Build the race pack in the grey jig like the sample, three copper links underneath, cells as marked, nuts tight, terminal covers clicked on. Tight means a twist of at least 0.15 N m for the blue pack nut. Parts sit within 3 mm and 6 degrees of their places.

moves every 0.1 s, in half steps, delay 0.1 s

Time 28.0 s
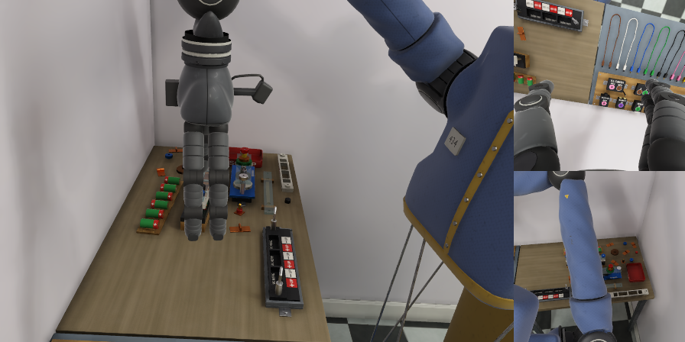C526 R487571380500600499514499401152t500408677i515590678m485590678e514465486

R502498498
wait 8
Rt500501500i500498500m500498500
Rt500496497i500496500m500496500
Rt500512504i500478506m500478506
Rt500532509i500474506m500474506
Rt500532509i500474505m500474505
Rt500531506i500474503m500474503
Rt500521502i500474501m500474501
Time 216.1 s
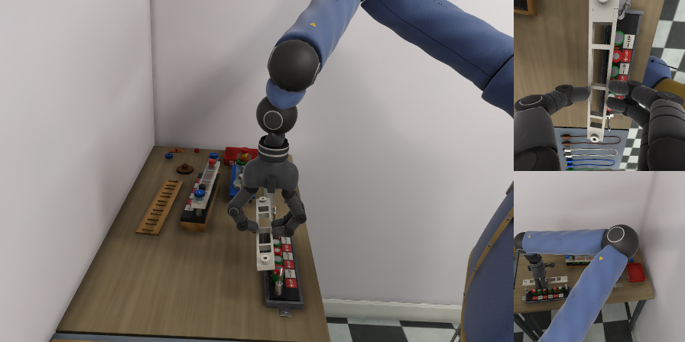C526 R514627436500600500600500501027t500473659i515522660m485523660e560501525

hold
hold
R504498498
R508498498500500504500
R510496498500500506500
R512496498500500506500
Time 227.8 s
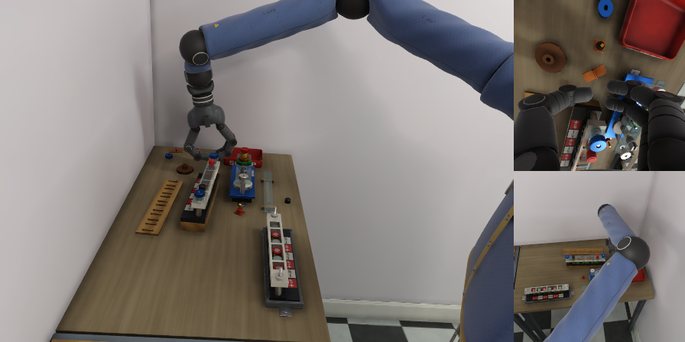C526 R476636543517598503597482518020t500478658i515521660m485521660e565511535

hold
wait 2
R500510502500498500500
R500526508
R500544508502498500500
R500552506
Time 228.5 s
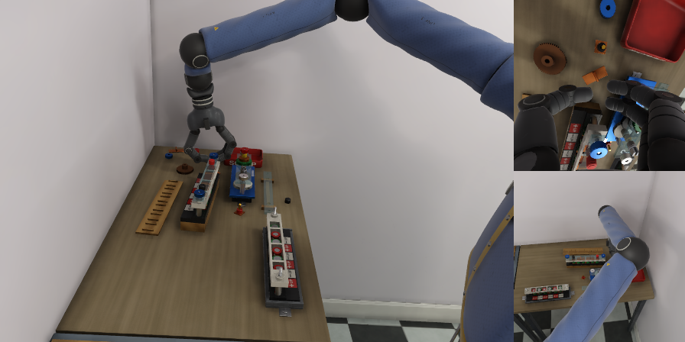C526 R476640544517598503597482519020t500478658i515521660m485521660e563515535

R502546500
R502530498500498502500
R502514496
hold
hold
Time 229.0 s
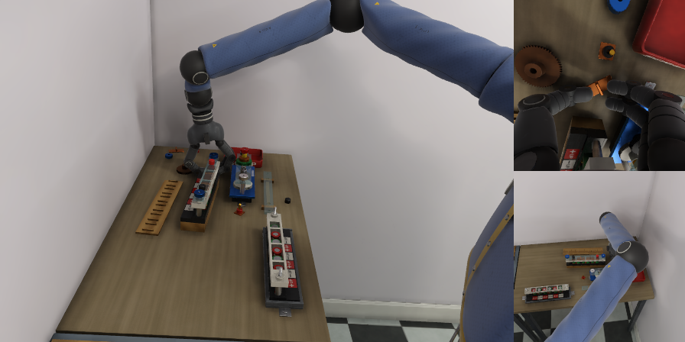C526 R476650545517599504596483520020t500479658i515521660m485521660e563520536

hold
R500498498
hold
R502498498
Rt500499501
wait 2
Rt500504500i500495500m500495500
hold
Rt500504500m500495500
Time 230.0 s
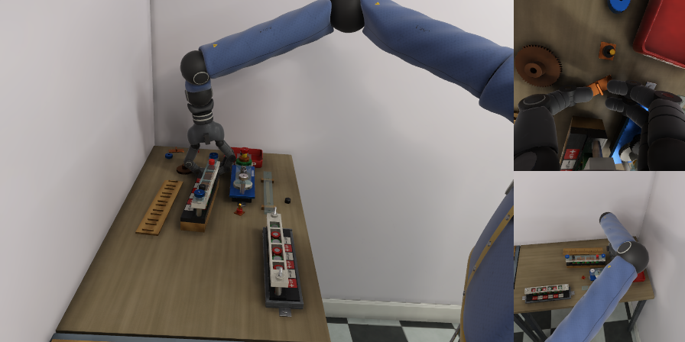C526 R476650545517599504597483520016t500480658i515519660m485519660e563520536

Rt500503500i500495500m500495500
Rt500503501m500495500
Ri500495500m500495500
Rt500503500i500495500m500495500
Rt500504500i500495500m500495500
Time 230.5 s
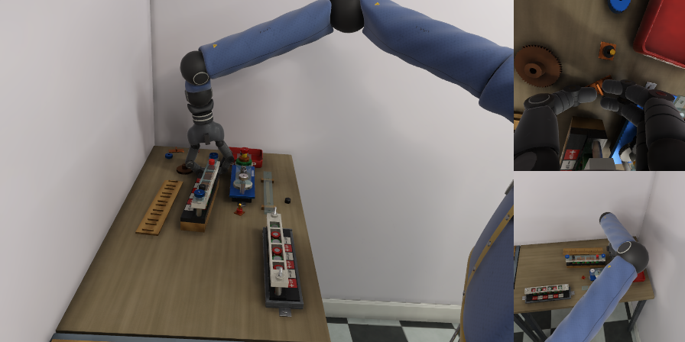C526 R476650545517599504596483520004t500485659i515512660m485511660e563520536

Rt500504500i500495500m500496500
Rt500504500i500497500
Rt500500499i500499500m500500499
Rt500501498i500498498m500499499
Rt500503497i500496497m500498498
Rm500497499
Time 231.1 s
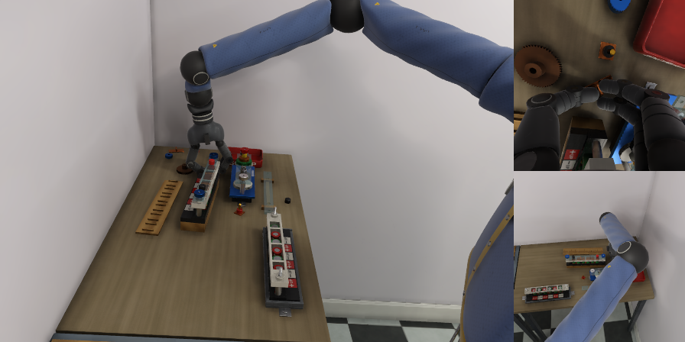C526 R476650545517599504596483520000t500488658i515509660m485506659e563520536

Rt500504498
hold
Ri500495498
Rt500504498m500499500
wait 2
R500488498
R500476498
R502456498
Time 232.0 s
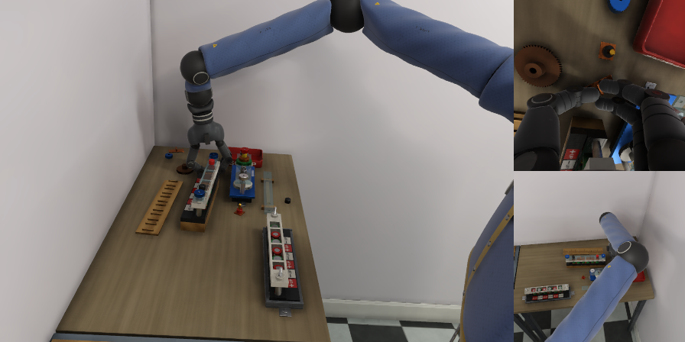C526 R476649545517599504596483520000t500488658i515509661m485504658e563518536

R502434496
R500408496
R502388494
R508388482e508440480
R514398470500498498500t500505498i500494497
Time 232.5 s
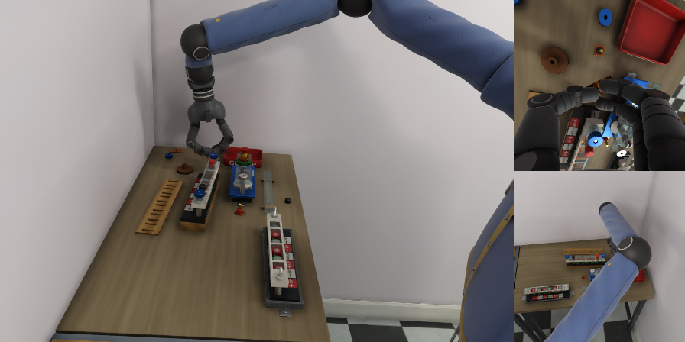C526 R476626544516599504597484520000t500488658i515509661m485504658e568503534

R523418450498490496500
R531438432496482494500e512444476
R541464415494476494500e512442472
R548482401492470494500e512458482
R552496393492466494500e510478494
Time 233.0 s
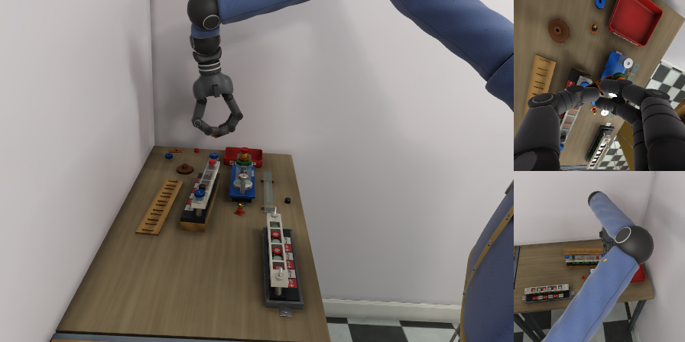C526 R484609526518598504592481535000t500489659i515509661m485504659e574487529

R552504391490464494500e506486496
R554510389488464492500e500492494
R554510387488462492500e496494490
R554508387488462494500e494494490
R554508387488464494500e490498490
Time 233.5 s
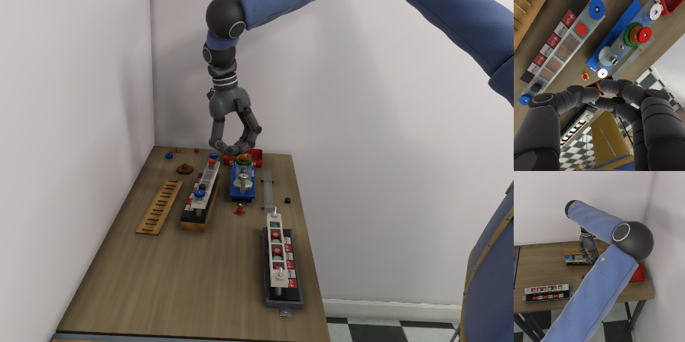C526 R499611497523597503572481566000t500489659i515509661m485504659e575482527

R552508387488468494500e486502488
R552510385488470494500e482504486
R554512385490476496500e480506486
R554514387494484496500
R552524391496492498500
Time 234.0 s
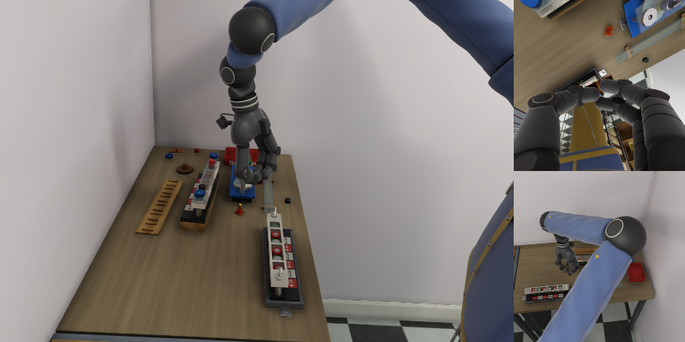C526 R514614466526597502551484585000t500489659i515509661m485504659e570481521

R546538399
R535554423i500493496m500499500
R523564450
R510554474e472558512
R504536490
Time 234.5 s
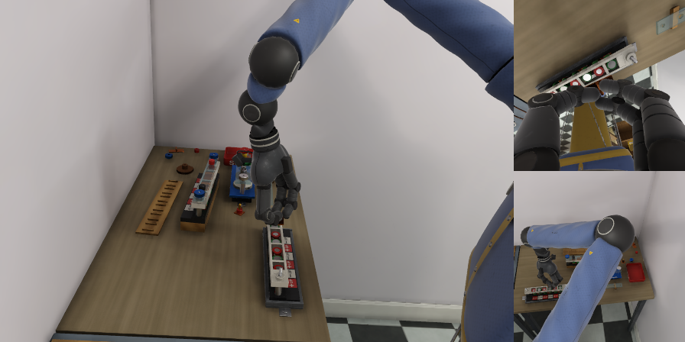C526 R523626446526596502549485586000t500489659i515509661m485504659e562490518

R502516496
hold
hold
R500498498
hold
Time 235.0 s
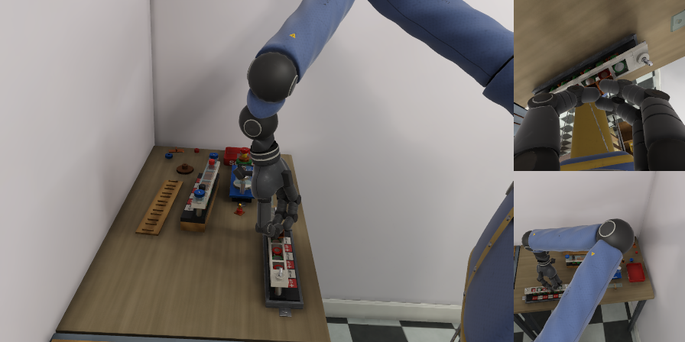C526 R523631445526596501549485586000t500489659i515509661m485504659e560495520

hold
hold
R500500498502496500500
R496502498506490500500
R494504496508486500500
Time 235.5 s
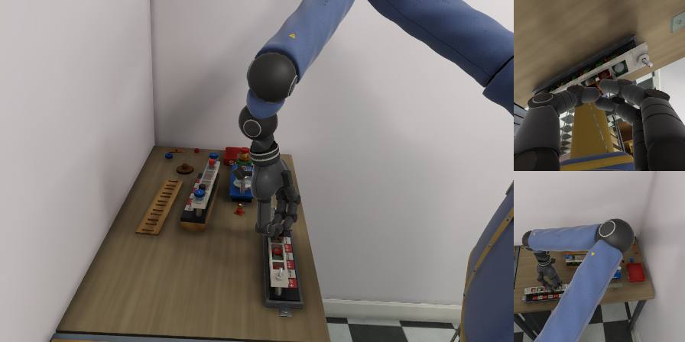C526 R523631446527596502548485587000t500489659i515509661m485504659e559495519

R496506496506490500500
R498506498
R500504500
R500502498502500502500
R498500496502500506500
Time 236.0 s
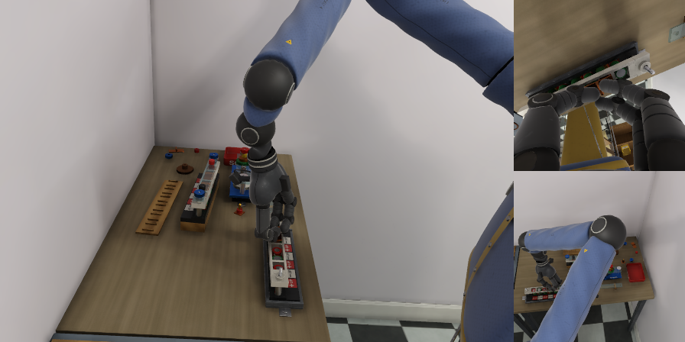C526 R522633446526596508542482589000t500489659i515509661m485504659e556494515

R498500496500500512500
R502500498500500514500
R504500498500500514500
R502500498500500512500
R500500498500500508500
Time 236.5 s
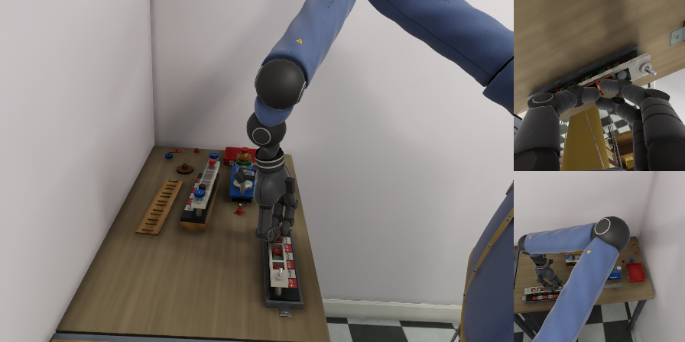C526 R522634446517598508544485589000t500489659i515509661m485504659e558494517

hold
R500498498
hold
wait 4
R502498498500500498500
R502492496500500484500
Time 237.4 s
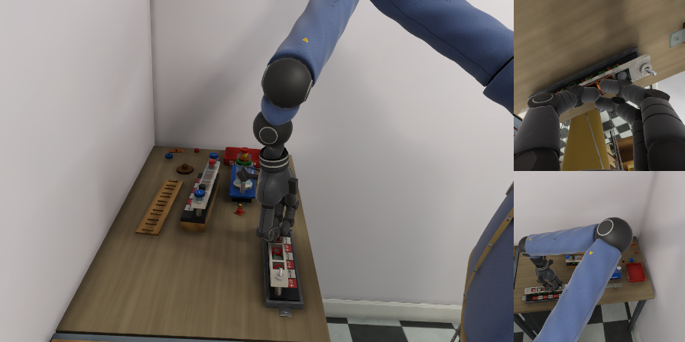C526 R522634446513599508544487589000t500489659i515509661m485504659e559494518

R502488496500502470500
R500492496503502466500
R498494498502500470500
R500496498500500482500
hold
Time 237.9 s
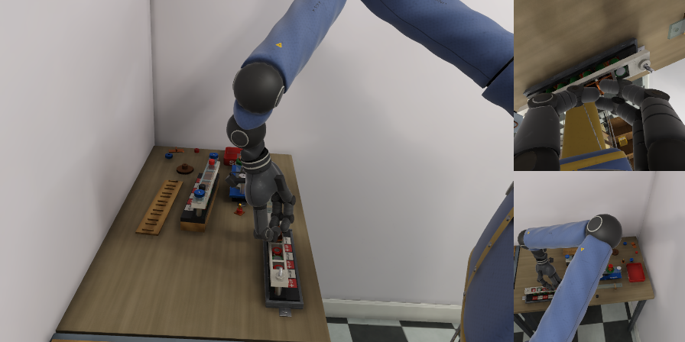C526 R522633446537592508540476588000t500489659i515509661m485504659e552496510

R502496498500500498500
hold
R500498496
hold
hold
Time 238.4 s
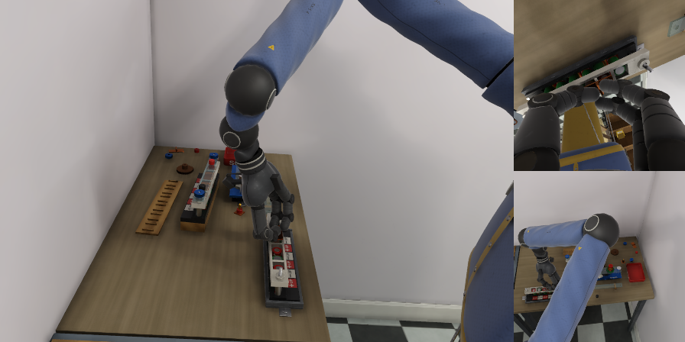C526 R522632446539592508540476589000t500489659i515509661m485504659e551496509

hold
R500500498
R498502496502498500500
R498504496
hold
R500500498
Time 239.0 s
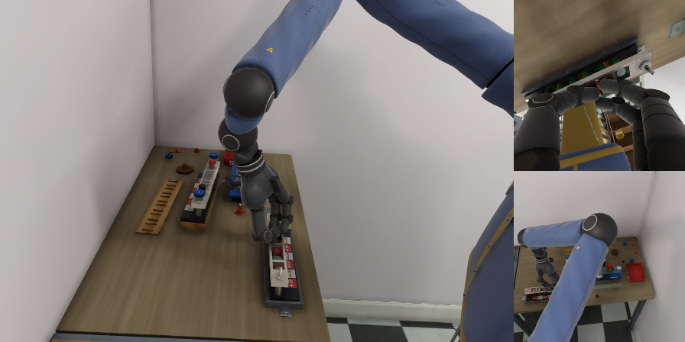C526 R522633445539592509539475589000t500489659i515509661m485504659e550496508

R498500498500500504500
R498500498500500506500
R500498498500500510500t500504498i500492495m500498499
R502498496500500514500
R502498496500500514500
